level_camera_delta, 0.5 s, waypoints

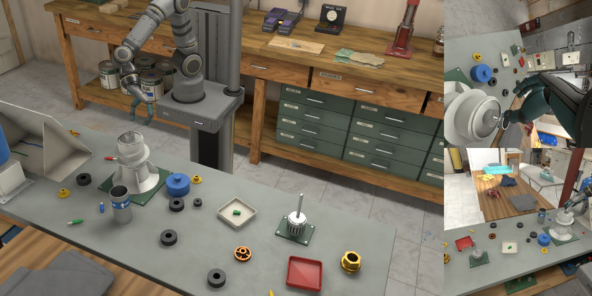R -266 753 1168, -22 88 -42, 89 0 -46, 38, tips 13 14 104, 20 64 105, 5 65 106. Base. Camera 1014, 1 60 80, 100 -2 0

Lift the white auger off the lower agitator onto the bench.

R479499514496491501499t500500500i500500500m500500500 B500500500
